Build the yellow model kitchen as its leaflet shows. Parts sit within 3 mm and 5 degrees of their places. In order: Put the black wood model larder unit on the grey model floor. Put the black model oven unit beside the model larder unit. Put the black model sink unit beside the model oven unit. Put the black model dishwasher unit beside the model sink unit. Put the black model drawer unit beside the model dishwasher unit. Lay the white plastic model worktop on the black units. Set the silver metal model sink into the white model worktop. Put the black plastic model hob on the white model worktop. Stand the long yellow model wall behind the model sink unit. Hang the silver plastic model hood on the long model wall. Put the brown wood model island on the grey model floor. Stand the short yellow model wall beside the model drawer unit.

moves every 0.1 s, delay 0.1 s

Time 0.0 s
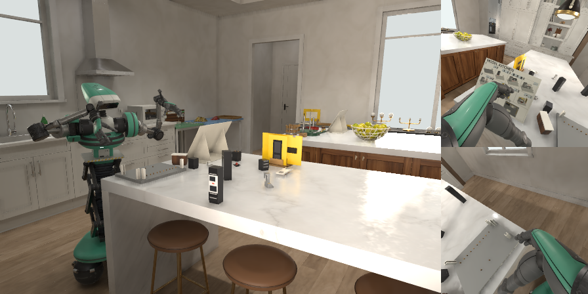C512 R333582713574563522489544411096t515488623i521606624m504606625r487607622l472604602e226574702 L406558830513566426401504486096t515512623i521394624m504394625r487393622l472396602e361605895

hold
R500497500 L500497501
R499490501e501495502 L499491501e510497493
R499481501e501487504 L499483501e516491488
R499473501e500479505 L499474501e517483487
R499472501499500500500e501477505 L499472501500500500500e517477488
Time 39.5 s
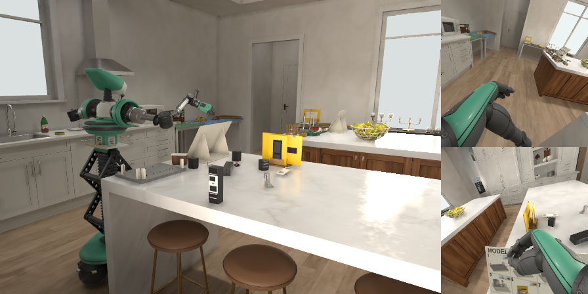C512 R485556839546565561579500439000t515542624i523552625m506550625r490541560l479540554e410561756 L308569941574565484479500402096t515512623i521394624m504394625r487393622l472396602e196565891

B534503483
B538504481
B541503479
B544504477
B545504476
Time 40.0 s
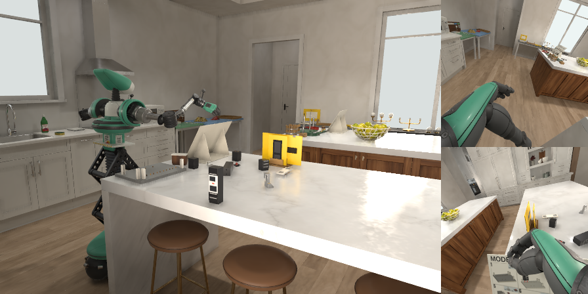C512 R497557843550565557575500434000t515542624i523552625m506550625r490541560l479540554e416561765 L327569956573565479472500404096t515512623i521394624m504394625r487393622l472396602e212565915

B545504476
B544503477
B543503478
B541504479
B537504481
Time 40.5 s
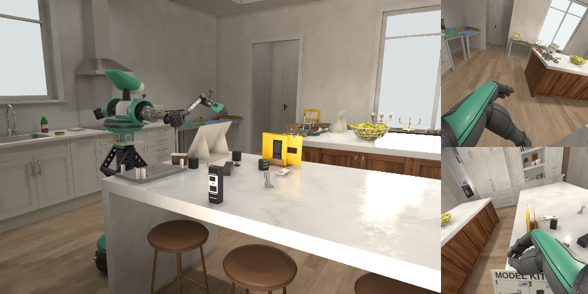C512 R513557845555565552569500428000t515542624i523552625m506550625r490541560l479540554e425561774 L354569973570566472464500407096t515512623i521394624m504394625r487393622l472396602e233565940

B532503483
B527502486
B522502489
B515502492
B509501495
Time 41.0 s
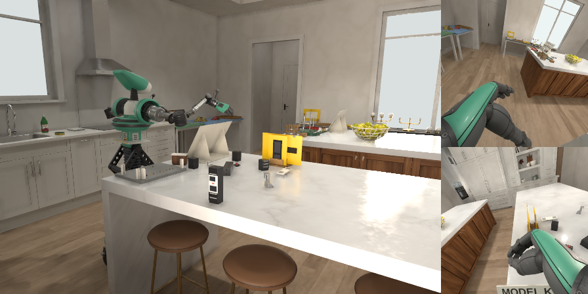C512 R521557847557565550565500424000t515542624i523552625m506550625r490541560l479540554e430561779 L369569982569566469459500409096t515512623i521394624m504394625r487393622l472396602e246565954

hold
hold
hold
hold
hold
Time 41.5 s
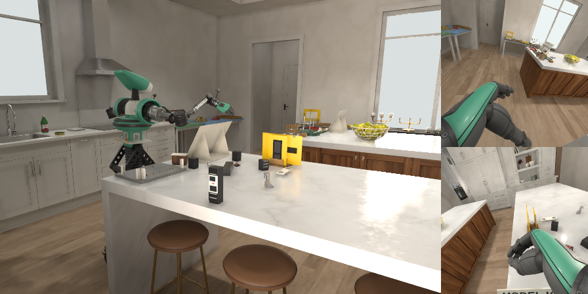C512 R521557846558565550565500424000t515542624i523552625m506550625r490541560l479540554e430561779 L369569982569566469459500409096t515512623i521394624m504394625r487393622l472396602e247565954

hold
R500497490497498503500t500501500i500501500m500501500r500500501l500500501
R499494477494496507500t499486502i502515502m501516503r500500502l500500502
R498491464492494510500t499469502i502530502m501530502
R498491459490492511500t500464500i501534500m500530500r500500502l500500502
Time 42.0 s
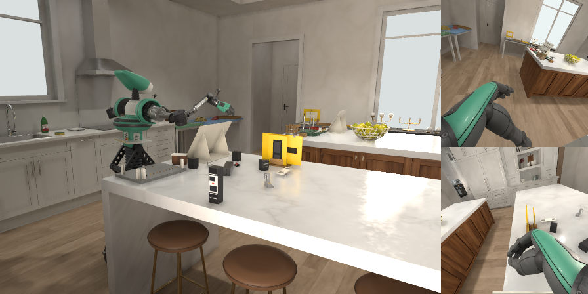C512 R521556839550573547569500427022t515529626i525566627m507565627r490541562l479540556e428557776 L370569982569566469459500409096t515512623i521394624m504394625r487393622l472396602e247565954

R498490456488492512500i498524498m500523498r500500502
R498490457487492512500m500514498l500500502
R498490457487492512500i499504499r500500502
R498491457486491512500m500503500
R498493457486491511500l500499501
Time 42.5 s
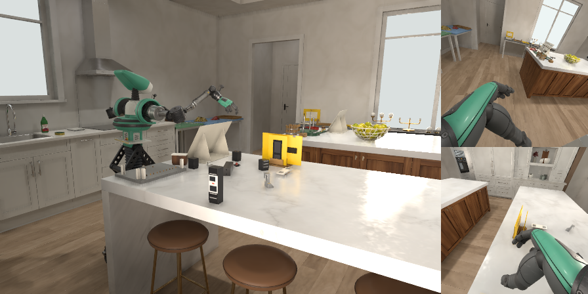C512 R519551816527590535579501438072t515504624i524590625m507590625r490541565l479540558e426553773 L370569982569566469459500409096t515512623i521394624m504394625r487393622l472396602e247565954

R498496457485492511500r500499501
R498502457485492510500
R498507458485492510500
R498514457484492509500
R498520457484492508500
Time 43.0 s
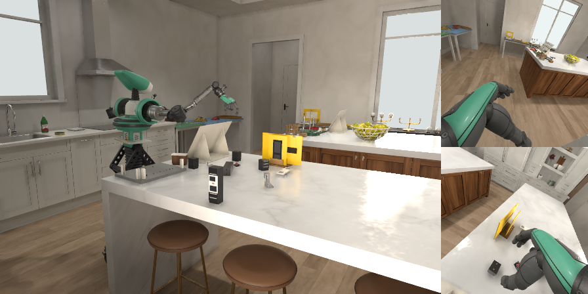C512 R518554793506599513587501450072t515503624i524590625m507590625r490540566l478539559e426551773 L370569982569566469459500409096t515512623i521394624m504394625r487393622l472396602e247565954

R498527458484492508500
R498532459485492507500
R498538462486492507500
R497541464487493506500
R497543467487494505500
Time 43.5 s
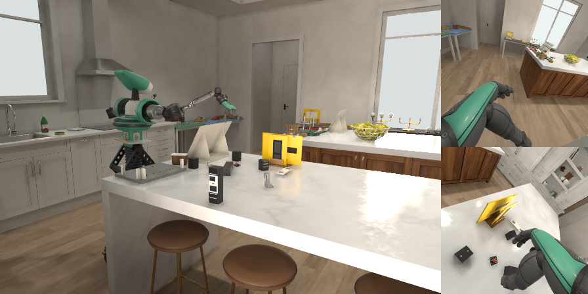C512 R517571772493599487593501463072t515503624i524590625m507590625r490540566l478539559e418545764 L370569982569566469459500409096t515512623i521394624m504394625r487393622l472396602e247565954

R498544467487494504500
R498544468487494504500
R498544468487494504500
R497545468487493504500
R497545468487493504500
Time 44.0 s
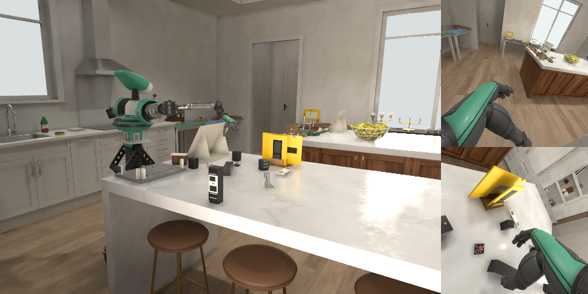C512 R516594755489592464596501473072t515503624i524590625m507590625r490540566l478539559e414541761 L370569982569566469459500409096t515512623i521394624m504394625r487393622l472396602e247565954

R497544468487494503500
R498544469487494503500
R498541471488494502500
R498536475490495502500
R498528480492496501500
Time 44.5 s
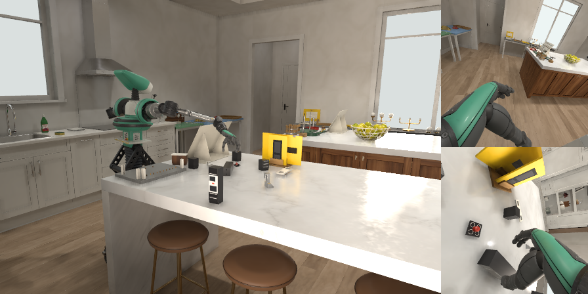C512 R514615738489582444599502483072t515503624i524591625m507590625r490540566l478539559e416545762 L370569982569566469459500409096t515512623i521394624m504394625r487393622l472396602e247565954

R498521485494497501500
R499512492496498500500
hold
hold
hold
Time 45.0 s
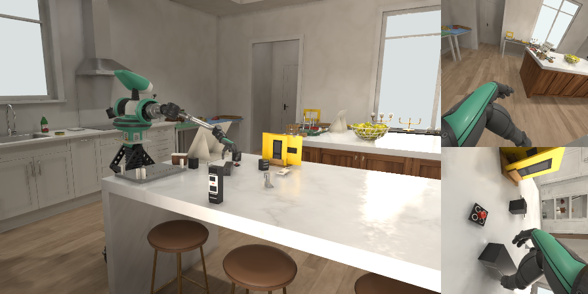C512 R514621734491579439599501486072t515503624i524591625m507590625r490540566l478539559e417547763 L370569982569566469459500409096t515512623i521394624m504394625r487393622l472396602e247565954

hold
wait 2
R498510491
R497521482
R496525480
R497521483
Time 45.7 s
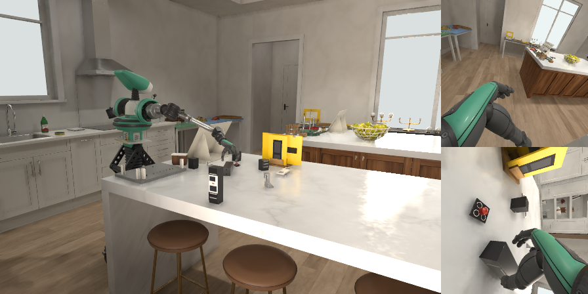C512 R513626730490579439599501486072t515503624i524591625m507590625r490540566l478539559e418550764 L370569982569566469459500409096t515512623i521394624m504394625r487393622l472396602e247565954

R498516486
R498513490
R499507495
R499503498
hold
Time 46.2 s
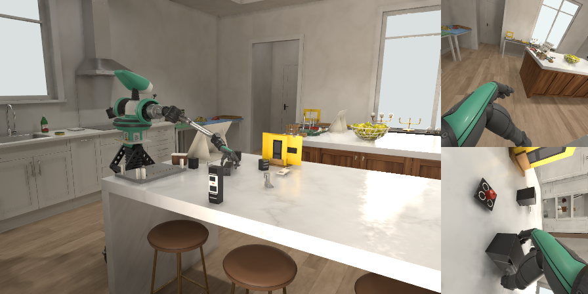C512 R513633724490579439599501486072t515503624i524591625m507590625r490540566l478539559e419553765 L370569982569566469459500409096t515512623i521394624m504394625r487393622l472396602e247565954

hold
Rt500504500i500497500m500497500
Rt500506500i500495500m500495500
Ri500495500m500495500
Rt500505500i500495500m500495500
Rt500505500i500495500m500495500
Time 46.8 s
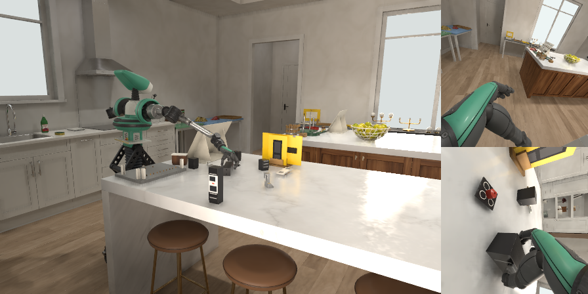C512 R512633724490579439599501486062t515509624i524586625m507585625r490540566l478539559e419553765 L370569982569566469459500409096t515512623i521394624m504394625r487393622l472396602e247565954

Rt500505500i500495500m500495500
Rt500504500i500495500m500495500
Rt500504500i500495500m500495500
Rt500504500i500495500m500495500
Rt500504500i500495500m500495500
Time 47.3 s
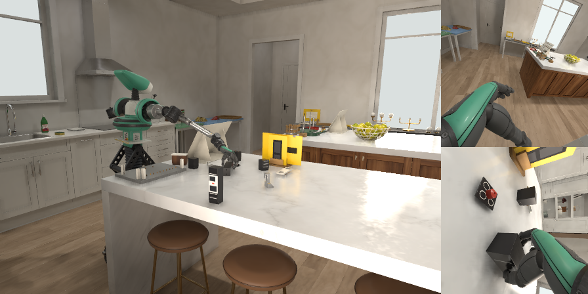C512 R512633724490579439599501486047t515515624i524577625m507577625r490540566l478539559e419553765 L370569982569566469459500409096t515512623i521394624m504394625r487393622l472396602e247565954

Rt500499500i500495500m500495500
Rt500505499i500498499m500497499
Rt501518497i499494499m499493498r500500498l501500498
Rt502529494i499490498m499490497r500500497
Rt502529493i499487498m499488496l501500497
Rt502529493i499485497m500485496r500500497
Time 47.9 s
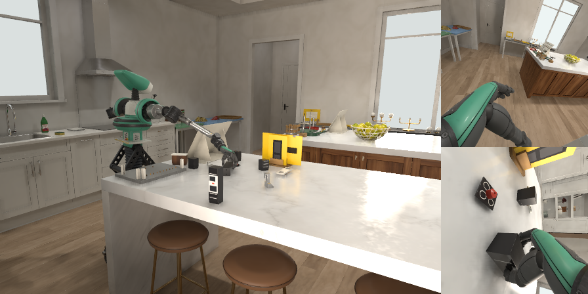C512 R512633724490579439599501486043t515518624i524575625m506575625r490540564l479539557e419553765 L370569982569566469459500409096t515512623i521394624m504394625r487393622l472396602e247565954

Rm500485495r500500497l500500498
Rr500500497l500500498
Rr500500497l500501498
R500497500
R500485500r500501497l500501498
R500469500
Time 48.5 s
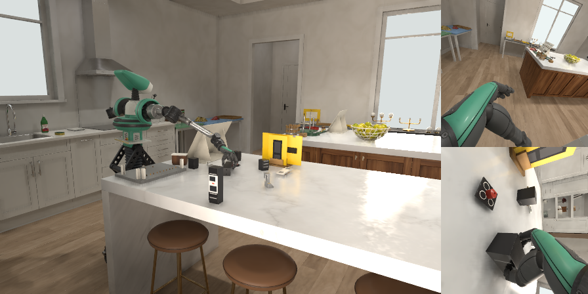C512 R512633724490579439599501486043t515517624i524575625m507575625r491540559l479540554e419552765 L370569982569566469459500409096t515512623i521394624m504394625r487393622l472396602e247565954

R499454500
R497445502m499486496r499501499l500501499e485474489
R496440502
R497440502
R497441502r500502499
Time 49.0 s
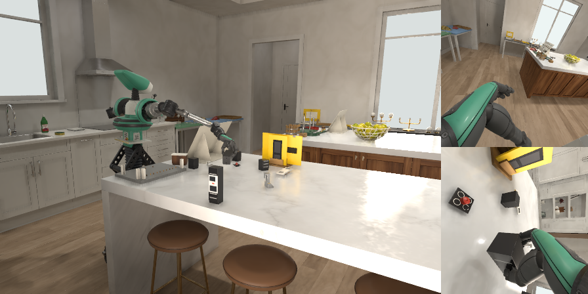C512 R512608725491579439599501486043t515517624i524575625m506575625r490541557l478541552e412539760 L370569982569566469459500409096t515512623i521394624m504394625r487393622l472396602e247565954

R496441503
R490443507
R483447513
R472459522
R462472528
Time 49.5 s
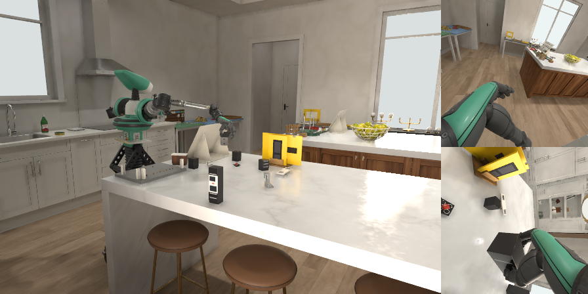C512 R505578730491579439599501486042t515517624i524575625m506575625r490543556l478542551e401527757 L370569982569566469459500409096t515512623i521394624m504394625r487393622l472396602e247565954

R455486533
R454495534
R457500532
R462501529
R469501524
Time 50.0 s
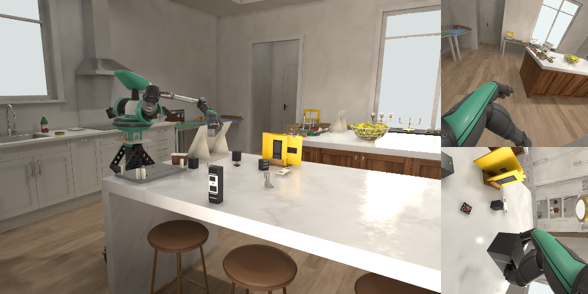C512 R483575746491578438599500486042t515517624i524575625m506575625r490543556l478542551e383516755 L370569982569566469459500409096t515512623i521394624m504394625r487393622l472396602e247565954

R476501518
R486501510
hold
hold
hold
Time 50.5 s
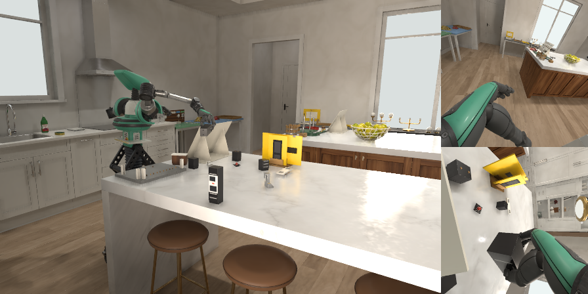C512 R476575750491578439599501486042t516517624i524575625m506575625r490543556l478542551e379515755 L370569982569566469459500409096t515512623i521394624m504394625r487393622l472396602e247565954

R500499500500500501500
R500499501 B500500499
B497504492
R500499500 B494510477
B489517460
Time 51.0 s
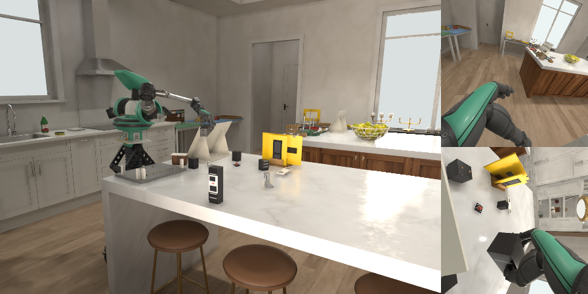C512 R475576749489578439599502485042t516517624i524575625m506575625r490543556l478542551e375515754 L371569981568566468458500409096t515512623i521394624m504394625r487393622l472396602e248565957

B486523446
B483528435
B482532428
B482532425
B482531428
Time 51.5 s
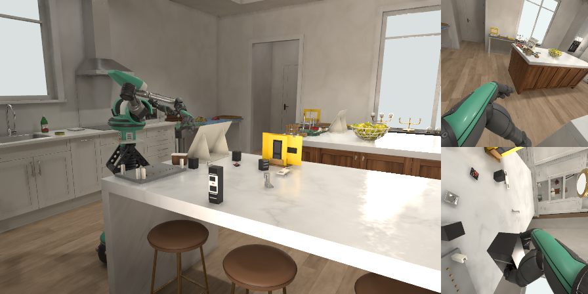C512 R433575725476578443593502464042t516517624i524575625m506575625r490543556l478542551e335515752 L381569975560566454439500420096t515512623i521394624m504394625r487393622l472396602e258565978

B484528434
B486524445
B490518459
B493510475
hold
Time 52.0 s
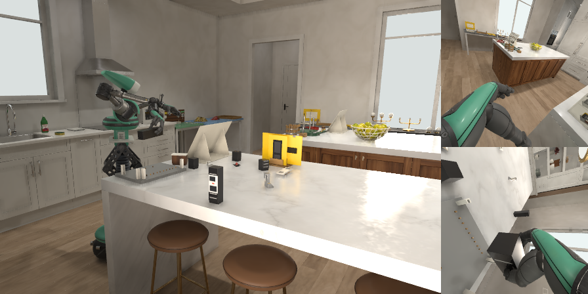C512 R391575712466578448584501446042t516517624i524575625m506575625r490543556l478542551e305515756 L390569967550565443425500434096t515512623i521394624m504394625r487393622l472396602e268565993

hold
hold
hold
hold
hold
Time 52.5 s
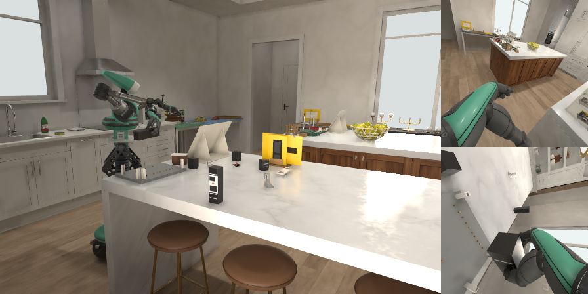C512 R392575711465578449584502446042t516517624i524575625m506575625r490543556l478542551e305515756 L392569966549566443425500434096t515512623i521394624m504394625r487393622l472396602e269565993

hold
hold
hold
R501486500501500499500e495509496
R502474502503500498500e492512495
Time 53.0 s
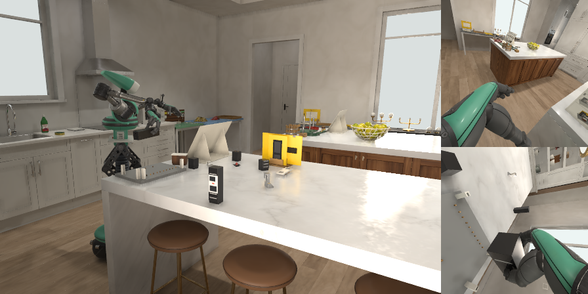C512 R391575711465578449584502446042t516517624i524575625m506575625r490543556l478542551e304516756 L391569966549566443425500434096t515512623i521394624m504394625r487393622l472396602e268565993

R505479503508500495500
R509496504513501491500
R512506503516501489500
R513509503516501489500
R513510503516501489500
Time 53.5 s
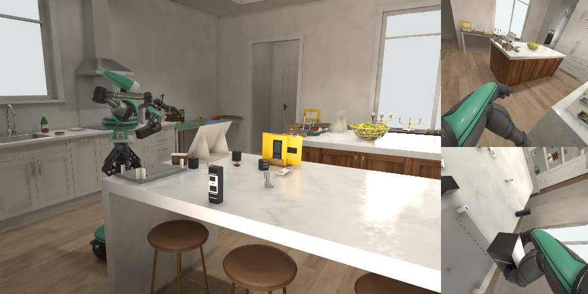C512 R396571713476591465584502445042t516517624i524575625m506575625r490543556l478542551e302523753 L391569966549566443425500434096t515512623i521394624m504394625r487393622l472396602e268565993

R512510503516501488500
R511510503517501488500
R512510504517501488500
R512510503516501488500
R512511503516501488500
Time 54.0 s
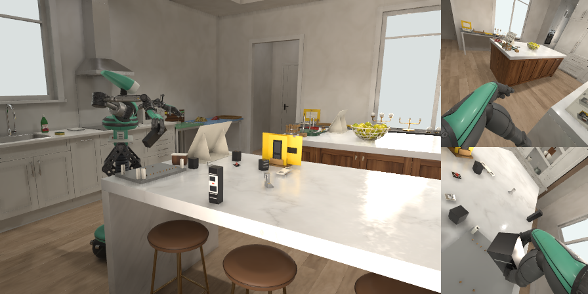C512 R403577717497600497583501444043t515517624i524575625m506575625r490543556l478542551e302531750 L391569966549566443425500434096t515512623i521394624m504394625r487393622l472396602e268565993

R512511503516501488500
R512511503516501488500
R511511503516501488500
R511512503516501488500
R511512503516501488500
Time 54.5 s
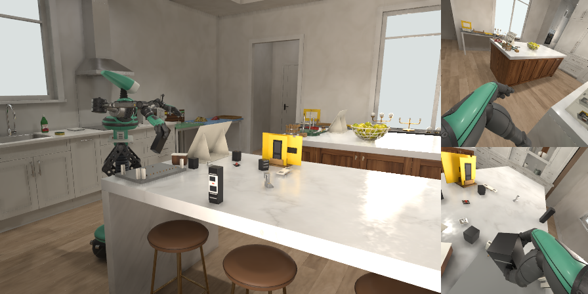C512 R410583719515596523582501443043t515517624i524575625m506575625r490543556l478542551e302540748 L391569966549566443425500434096t515512623i521394624m504394625r487393622l472396602e268565993

R512512503516501488500
R512512503516501488500
R512513504516501488500
R511513504516501488500
R512515503516501488500
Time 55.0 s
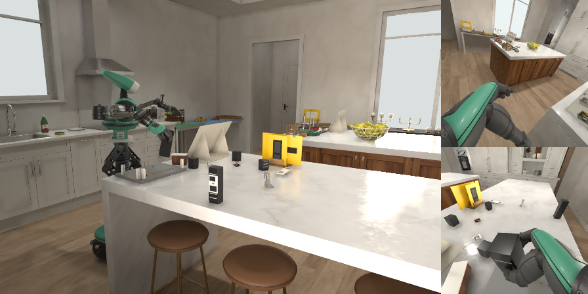C512 R417589722536578551581500442042t515517624i524574625m506575625r490543556l478542551e303552747 L391569966549566443425500434096t515512623i521394624m504394625r487393622l472396602e268565993

R512521501513501490500
R512527499510501492500
R510528497
R508524496
R504514498500500500500
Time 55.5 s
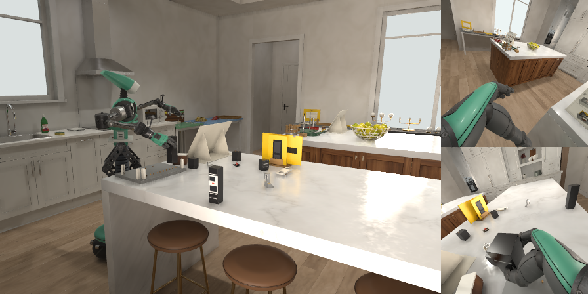C512 R423600722545565562581500441042t515517624i524574625m506575625r490543556l478542551e308563746 L391569966549566443425500434096t515512623i521394624m504394625r487393622l472396602e268565993

hold
hold
hold
hold
hold
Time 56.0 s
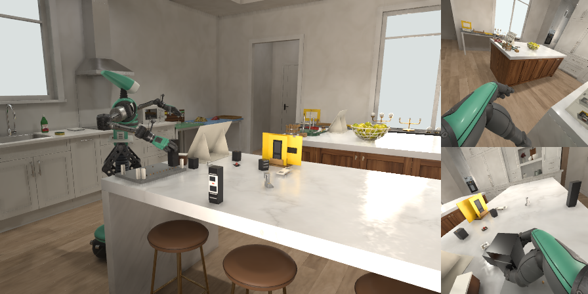C512 R424603722545565562581500441042t515517624i524574625m506575625r490543556l478542551e309563746 L391569966549566443425500434096t515512623i521394624m504394625r487393622l472396602e268565993

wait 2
R502501496502501500500
R504502494503502499500
R504503495
R501503498501500500500
R500504500
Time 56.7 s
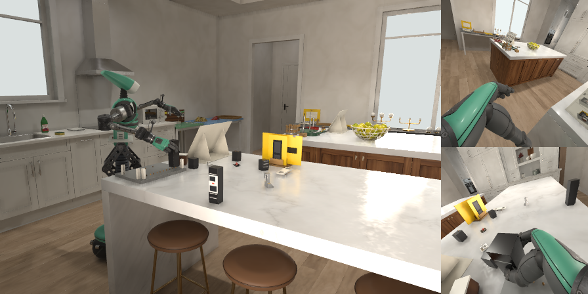C512 R425604720546562563580501440042t515517624i524574625m506575625r490543556l478542551e311565746 L391569966549566443425500434096t515512623i521394624m504394625r487393622l472396602e268565993

R500505501
R500507501
R499508500
R499505500
hold
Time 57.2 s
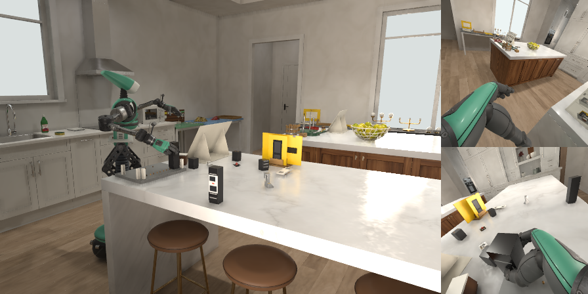C512 R425607720546562563580502440042t515517624i524574625m506575625r490543556l478542551e312566746 L391569966549566443425500434096t515512623i521394624m504394625r487393622l472396602e268565993

R500501500
hold
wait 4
R500501500t501515497i499492499m500493498
Rt499500500i500499500m500499500
R500500500t500499500i500501500m500501500
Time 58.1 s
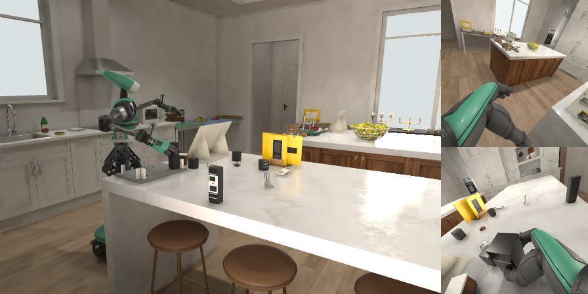C512 R425607720546562563580501440044t515516624i524575625m506575625r490543556l478542551e312566746 L391569967549566443425500434096t515512623i521394624m504394625r487393622l472396602e268565993

Rt500499500i500502500m500502500
Rt500499500i500502500m500502500
Rt500498500i500503500m500503500
Rt500493500i500508500m500508500r500499504l500499502
Rt500492500i500509500m500509500r500499503l501497503
Rt500495500r500498507l500498505
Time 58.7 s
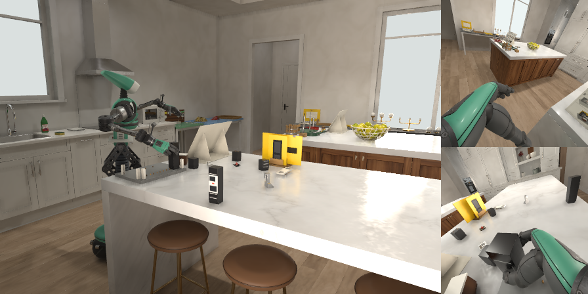C512 R425607720546562563580502440062t515508624i524585625m506585626r490542559l479539554e312566746 L391569966549566443425500434096t515512623i521394624m504394625r487393622l472396602e268565993

Rr500499504
Rr500500504l500500502
Rr500500502l501500502
Rr500500502
hold
Rr500499501l500500502
Rr500499501
R497494497
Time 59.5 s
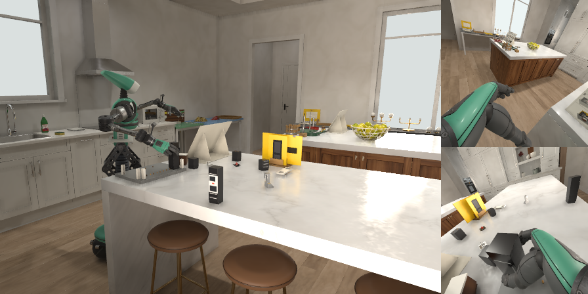C512 R425607720546562563580502440065t515507624i524586625m506586626r490540565l479539559e312566746 L391569966549566443425500434096t515512623i521394624m504394625r487393622l472396602e268565993

R493484491
R489471487
R489460487
R492451492
R496447497
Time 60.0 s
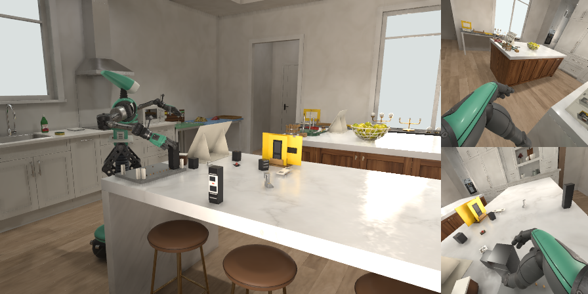C512 R421592715546563563580502440065t515507624i524586625m506586626r490540566l479539560e309561746 L391569966549566443425500434096t515512623i521394624m504394625r487393622l472396602e268565993

R499445502
R499446504
R494450510
R486459519
R481477524
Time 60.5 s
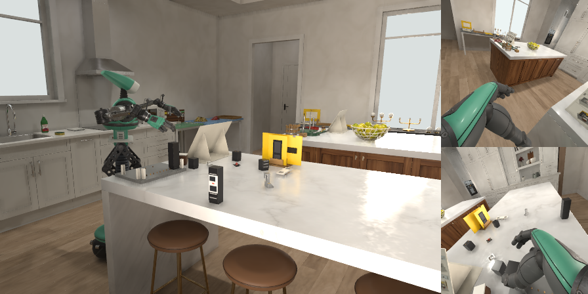C512 R417565720546563563580502440065t515507624i524586625m506586626r490540566l479539560e305553746 L392569966549566443425500434096t515512623i521394624m504394625r487393622l472396602e268564993

R481501523
R487518517
R494525509
R499520503
hold
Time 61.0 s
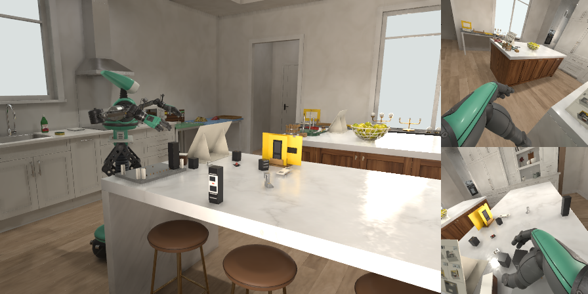C512 R412573726546563563580502440065t515507624i524586625m506586626r490540566l479539560e296555749 L391569966549566443425500434096t515512623i521394624m504394625r487393622l472396602e268565993

R500502500
R499500500
hold
B499499501
B494496503
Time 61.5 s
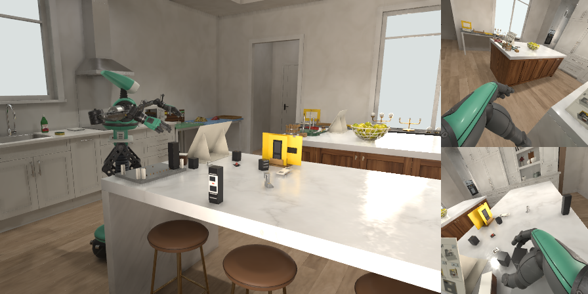C512 R412573726546563563580502440065t515507624i524586625m506586626r490540566l479539560e296556749 L391569967550566443425500434096t515512623i521394624m504394625r487393622l472396602e268564993

B488491506
B482486509
B476481512
B471478515
B467474518
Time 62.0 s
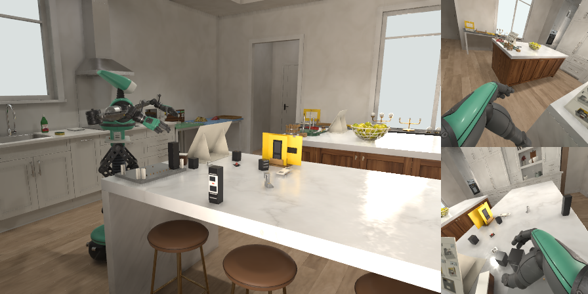C512 R410573720543563564582502443065t515507624i524586625m506586626r490540566l479539560e293556739 L381569960551566445427500432096t515512623i521394624m504394625r487393622l472396602e257564981

B464472520
B461469521
B460469521
B460468521
B461469521
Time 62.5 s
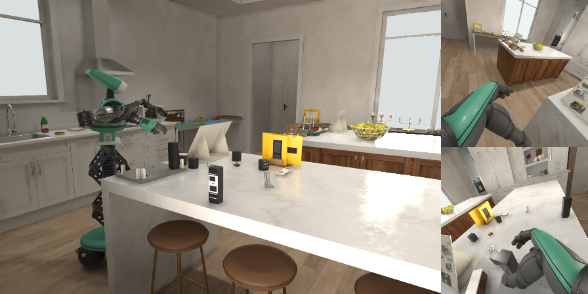C512 R406573708539563568586502449065t515507624i524586625m506586626r490540566l479539560e289556718 L360569944555566449432500427096t515512623i521394624m504394625r487393622l472396602e235565957

B462470520
B465473519
B469476517
B474479515
B478483511
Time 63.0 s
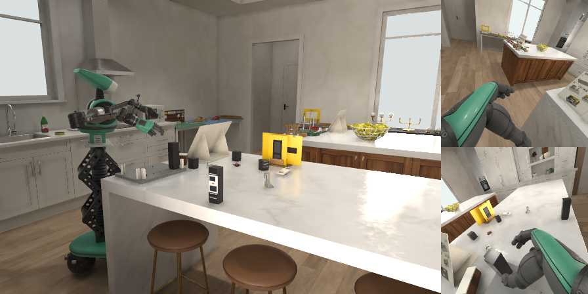C512 R404573697534563570589502455065t515507624i524586625m506586626r490540566l479539560e286556700 L343569930559566452437500422096t515512623i521394624m504394625r487393622l472396602e217565935

B484488508
B491493505
B496497503
B494497503
B488494505
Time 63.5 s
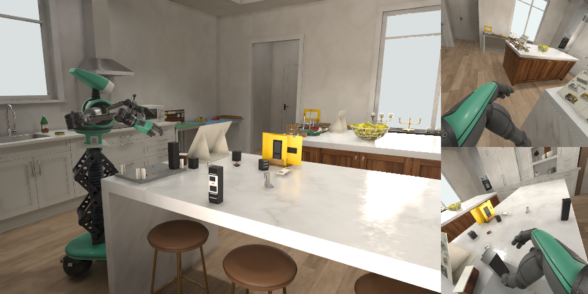C512 R404573694533563571590502457065t515507624i524586625m506586626r490540566l479539560e286556694 L338569926559566453438500421096t515512623i521394624m504394625r487393622l472396602e212565928

B480489509
B472484513
B465480516
B460477519
B457475521
